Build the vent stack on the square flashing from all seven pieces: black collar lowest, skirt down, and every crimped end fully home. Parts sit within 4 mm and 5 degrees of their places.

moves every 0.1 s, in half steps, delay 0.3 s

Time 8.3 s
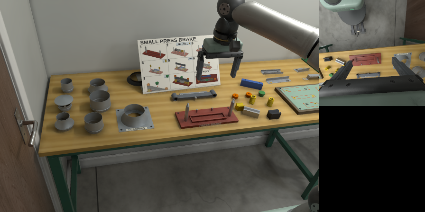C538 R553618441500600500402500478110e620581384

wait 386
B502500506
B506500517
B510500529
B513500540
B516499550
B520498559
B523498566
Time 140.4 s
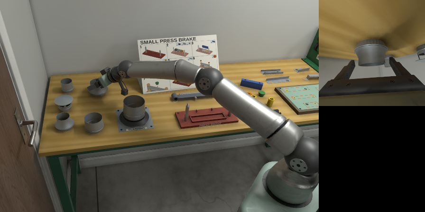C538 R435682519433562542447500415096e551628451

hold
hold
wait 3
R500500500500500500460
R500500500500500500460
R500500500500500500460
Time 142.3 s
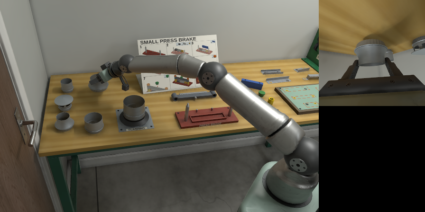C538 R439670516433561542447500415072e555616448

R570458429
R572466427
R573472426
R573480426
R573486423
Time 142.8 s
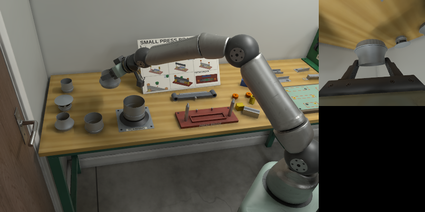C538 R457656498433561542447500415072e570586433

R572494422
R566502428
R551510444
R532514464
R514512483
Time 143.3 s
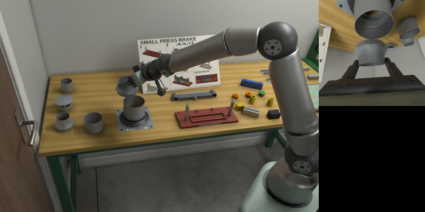C538 R478653477433561542447500415072e583571413

R504504493
hold
hold
hold
hold
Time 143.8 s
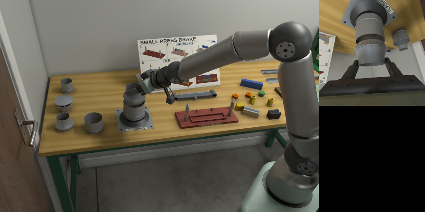C538 R482655472433562542447500415072e585569407

hold
hold
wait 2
R497508500
R496516502
R499518501
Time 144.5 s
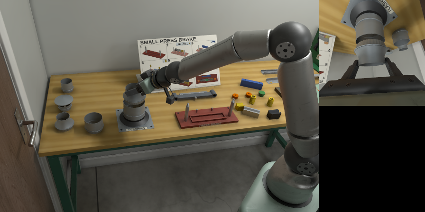C538 R482655472433562542447500415072e585569407

R500516500
R499520499
R500524500
R501528499
R500534500
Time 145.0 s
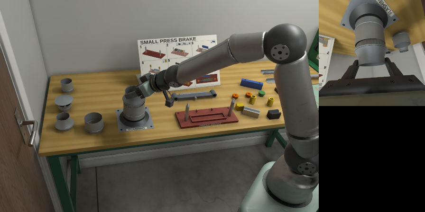C538 R481659472433562542447500415072e582570407

R500534500
R499530499
R499532499
R499534499
hold
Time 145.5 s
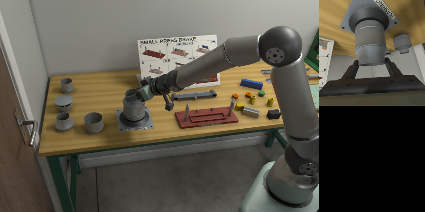C538 R482662472432560542447500415072e579571406

hold
hold
hold
R499542499
R499546499
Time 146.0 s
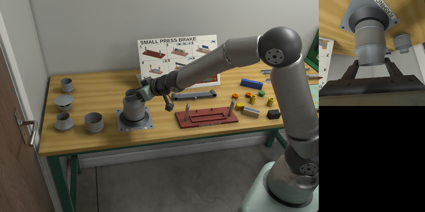C538 R482662472432559543447500415072e578572405

R499548499
hold
hold
hold
hold
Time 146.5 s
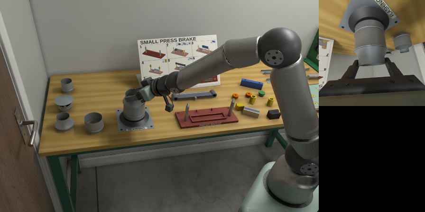C538 R482662472431558543447500415072e578572405

hold
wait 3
R499526499
R500508500
R500502500
hold
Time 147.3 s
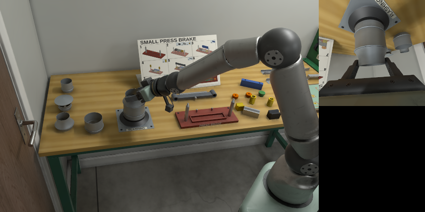C538 R482663472431559543447500415072e578572405

hold
hold
hold
hold
hold
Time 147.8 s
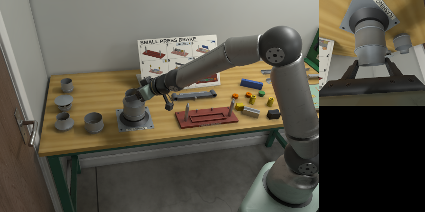C538 R482663472433561542447500415072e579571406

hold
hold
hold
hold
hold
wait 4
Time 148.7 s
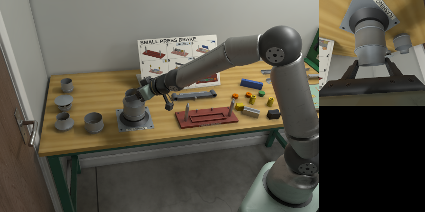C538 R482663473433561542447500415072e579571406

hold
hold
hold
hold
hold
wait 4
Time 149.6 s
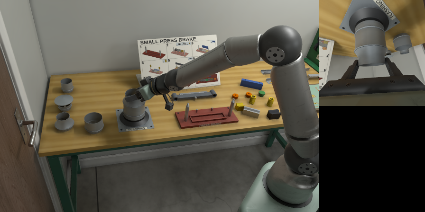C538 R482663473433561542447500415072e579571406

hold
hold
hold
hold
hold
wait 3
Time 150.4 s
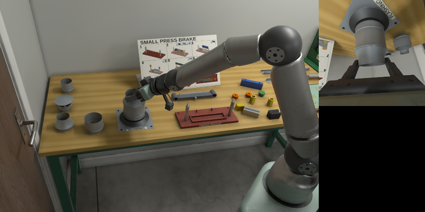C538 R482663472433561542447500415072e579571406

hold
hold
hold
R499502499499500499522
hold
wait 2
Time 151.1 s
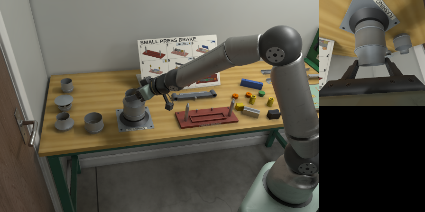C538 R482663472433561542447500415090e579571407

hold
hold
R507496498
R521490495497502494500
R537480491493508487500
R559466484488512483500
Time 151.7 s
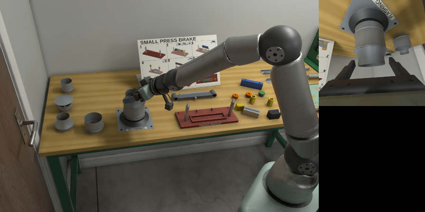C538 R482663472433562542447500415094e580571407

R577460485484512479500
R592462496484510476500
R594474512484504476500
R590492530485494481500
R583508549487486485500
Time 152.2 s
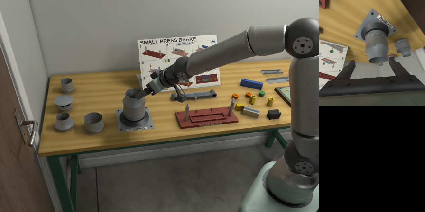C538 R500654470449576539439500421094e598564407

R579518559491480489500
R575522563496476493500
R574528562498474496500
R572530560500472500500
R574532559502470504500
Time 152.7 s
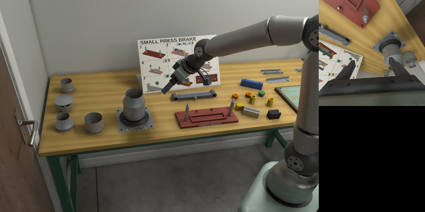C538 R523656483455586525451500413094e607563412

R572532558503468506500
R571534556503468506500e534518563
R572536555503470508500
R573536553503470511500
R573538550502468513500
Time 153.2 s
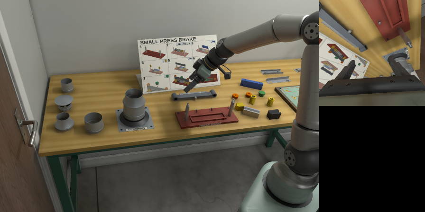C538 R543665499447584512477500403094e614567427

R575540549500470514500
R572540546500470517500
R569538544499470518500
R562534539499474516500
R545524529499482510500
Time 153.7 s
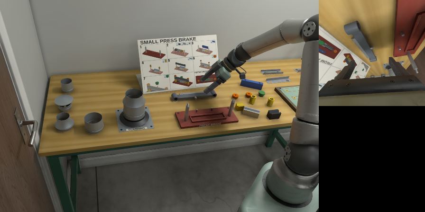C538 R564675513435576496507500400094e627577447

R529514516499490507500
R513506507500496503500
hold
hold
hold
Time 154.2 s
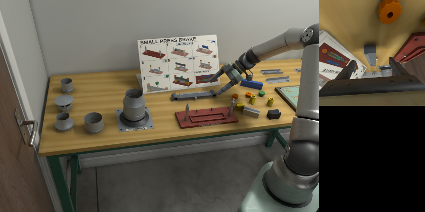C538 R575681520429569484522500402094e635587458

hold
hold
hold
hold
hold
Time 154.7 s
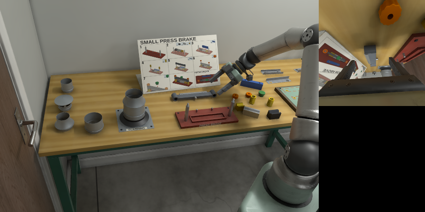C538 R575681520430569485522500402094e635587458

hold
hold
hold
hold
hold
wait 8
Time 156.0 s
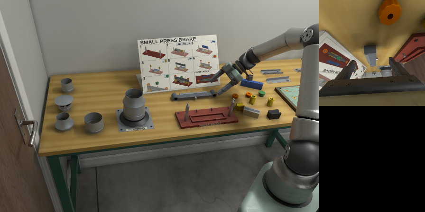C538 R575681520430569485522500402094e635587458

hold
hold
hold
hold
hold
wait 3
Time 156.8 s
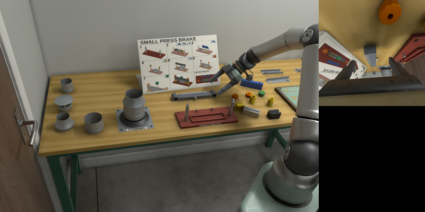C538 R575681520430569485522500402094e635587458

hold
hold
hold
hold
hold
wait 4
